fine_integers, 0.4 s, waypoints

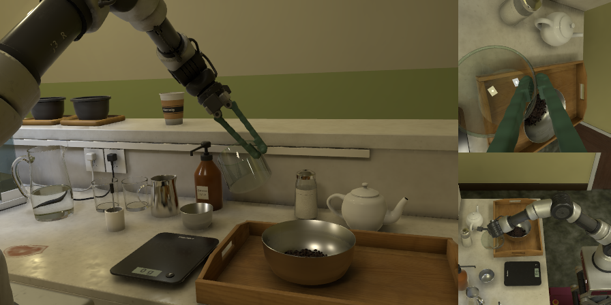R 701 -162 225, 17 -59 -79, 16 -77 62, 3. Camera -224 -470 429, 90 37 -21, 37 -93 -5
70142,-16152,22479,24678,2707,1466,312

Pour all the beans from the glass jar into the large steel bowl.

72908,-15633,19741,26529,821,4174,9
